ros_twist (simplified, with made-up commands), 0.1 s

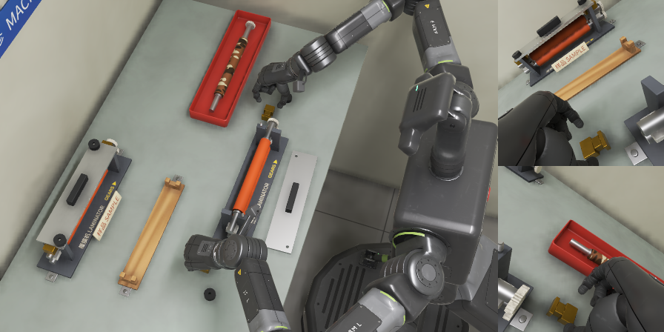R 500 -242 52, 1 12 -99, 100 1 1, 28, tips 15 17 124, 15 76 126, 6 43 74, -10 41 65, -22 40 59. L 498 238 49, 3 -11 -99, -100 3 -3, 28, tips 15 -17 124, 15 -76 125, 6 -44 74, -10 -41 66, -21 -40 59. Base. Camera 219 784 1456, 16 -49 -85, -95 -33 1

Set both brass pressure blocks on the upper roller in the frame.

right_twist: {linear: {x: 0.003, y: -0.001, z: -0.011}, angular: {x: -0.02, y: -0.03, z: 0.01}}
right_gripper: {position: 0.028}
right_thumb: {thumb_x: 0.000, thumb_y: 0.000, thumb_z: 0.000}
right_index: {index_x: 0.000, index_y: 0.000, index_z: 0.000}
right_middle: {middle_x: 0.000, middle_y: 0.000, middle_z: 0.000}
right_ring: {ring_x: 0.000, ring_y: 0.000, ring_z: 0.000}
right_little: {little_x: 0.005, little_y: -0.005, little_z: 0.011}
left_twist: {linear: {x: 0.004, y: 0.012, z: -0.007}, angular: {x: 0.00, y: 0.00, z: 0.00}}
left_gripper: {position: 0.028}
left_thumb: {thumb_x: 0.000, thumb_y: 0.000, thumb_z: 0.000}
left_index: {index_x: 0.000, index_y: 0.000, index_z: 0.000}
left_middle: {middle_x: 0.000, middle_y: 0.000, middle_z: 0.000}
left_ring: {ring_x: 0.000, ring_y: 0.000, ring_z: 0.000}
left_little: {little_x: 0.000, little_y: 0.000, little_z: 0.000}
cmd_vel: {linear: {x: 0.000, y: 0.000}, angular: {z: 0.00}}
